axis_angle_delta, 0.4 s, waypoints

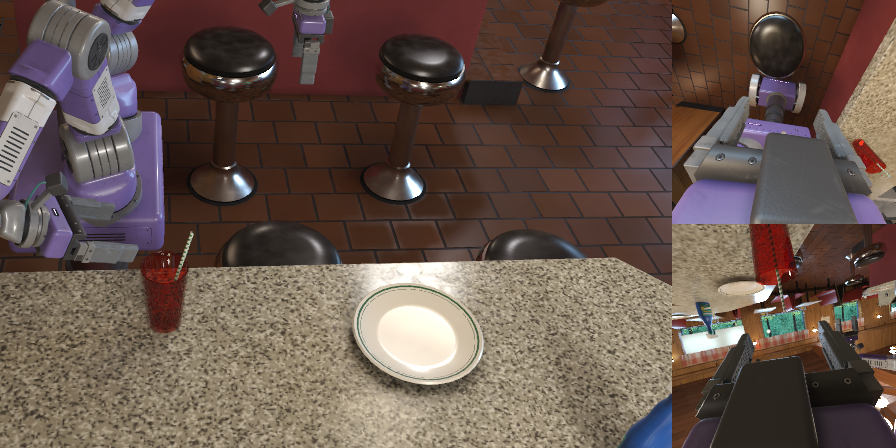R 72 -459 240, 86 31 -41, -35 94 0, 94. L 429 -1 273, 0 0 -100, 0 -100 0, 94. Camera 126 -1437 1129, 22 73 -65, 98 -17 14

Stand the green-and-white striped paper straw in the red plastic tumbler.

right position: -0.1 -0.1 0.1; rotation: 0.06 -0.99 0.11 0.1
left position: 0.0 0.0 0.0
